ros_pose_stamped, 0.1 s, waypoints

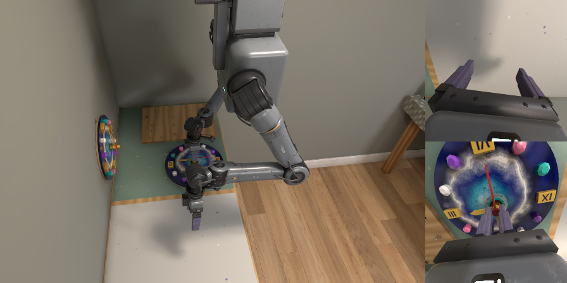R 197 -52 68, 0 0 -100, 2 100 0, 17. L 246 348 171, 9 18 -98, -8 98 18, 94. Base. Camera 296 986 1233, -13 -69 -71, -99 15 3
right_pose: {position: {x: 0.1966, y: -0.0523, z: 0.0680}, orientation: {x: -0.008, y: -1.000, z: 0.000, w: 0.001}}
right_gripper: {position: 0.0167}
left_pose: {position: {x: 0.2459, y: 0.3482, z: 0.1711}, orientation: {x: -0.033, y: 0.994, z: 0.090, w: 0.049}}
left_gripper: {position: 0.0940}
base: {forward: 0.0000, left: 0.0000, turn_left: 0.000}

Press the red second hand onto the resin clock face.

right_pose: {position: {x: 0.1966, y: -0.0523, z: 0.0679}, orientation: {x: -0.009, y: -1.000, z: 0.000, w: -0.001}}
right_gripper: {position: 0.0327}
left_pose: {position: {x: 0.2462, y: 0.3486, z: 0.1708}, orientation: {x: -0.028, y: 0.994, z: 0.087, w: 0.052}}
base: {forward: -0.0003, left: 0.0002, turn_left: 0.000}
